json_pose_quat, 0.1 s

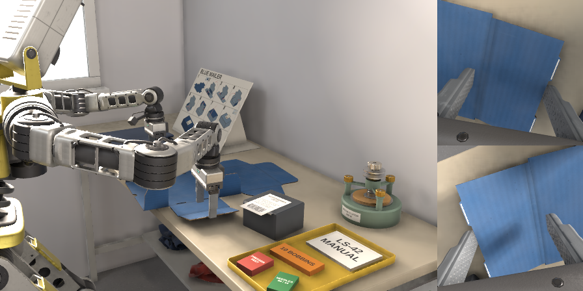R 464 -205 42, 0 7 -100, 1 100 7, 81. L 467 267 42, 0 -7 -100, 1 100 -7, 81. Base. Camera -1 -1356 612, 38 87 -31, 92 -40 0
{"right": {"position": [0.464, -0.205, 0.042], "rotation": [0.000, 0.004, 0.999, 0.037], "gripper": 0.081}, "left": {"position": [0.467, 0.267, 0.042], "rotation": [0.001, -0.003, -0.999, 0.037], "gripper": 0.081}, "base": [0.000, 0.000, 0.000]}

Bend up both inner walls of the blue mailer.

{"right": {"position": [0.464, -0.186, 0.064], "rotation": [0.000, 0.002, 0.999, 0.043], "gripper": 0.080}, "left": {"position": [0.467, 0.248, 0.064], "rotation": [0.001, -0.005, -0.999, 0.043], "gripper": 0.080}}
